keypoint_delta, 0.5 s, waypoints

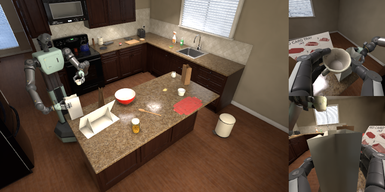R -857 1164 1474, 79 1 61, 61 0 -79, 94, tips 0 -58 145, 23 55 147, 0 55 147, -23 55 147. L -753 984 1641, 6 37 -93, -100 0 -7, 55, tips 0 37 145, 23 -23 145, 0 -36 147, -23 -29 146. Base. Camera 2303, 0 59 81, 100 0 0

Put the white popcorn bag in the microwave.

R523499518502501497497501504t500501500i500500500m500500500r500500500 L514492533508500503479500498t500490498i500500500m500512498r500506499 B500500500
